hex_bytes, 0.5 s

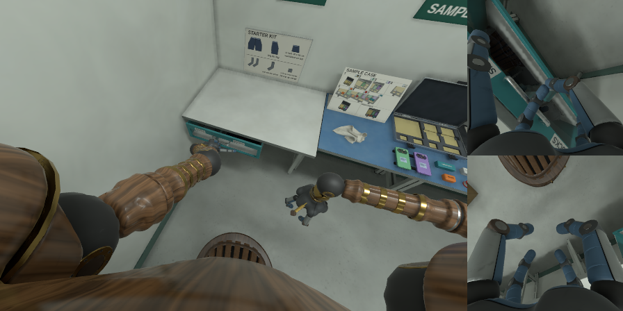R 318 812 212, 0 100 -1, 21 1 98, 70, tips 0 -45 179, 45 0 179, 0 44 179, -45 0 178. L -111 1070 730, 41 73 54, -14 64 -76, 0, tips 0 13 179, 132 0 169, 1 0 170, -131 0 169. Base. Head 10 58. Camera 1765, 0 85 53, 100 0 0

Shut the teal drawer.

7FF7FA83A800800800A4B8008008008008008008008008008008008007FE7EB808800800800FC7800800800800800800800800800800800800800800800800800
